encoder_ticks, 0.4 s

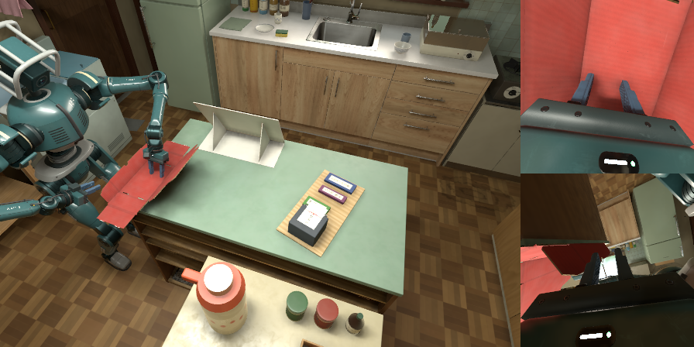R joints 101 79 -148 137 -14 17 -115, 248 -115 911, 8 91 -40, -99 13 9, 27. L joints 90 38 -106 104 -85 56 -28, 437 75 877, 0 -34 -94, -100 1 0, 48. Torso joints 386. Base. Camera 1269 -648 1945, -25 62 -74, 93 37 -1
3203,2948,370,3612,1891,2244,741,27,3068,2478,844,3232,1081,2691,1733,48,386,0,0,2048

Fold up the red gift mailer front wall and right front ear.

3226,2985,368,3602,1720,2335,828,51,3059,2474,835,3229,1072,2686,1729,48,385,0,0,2048
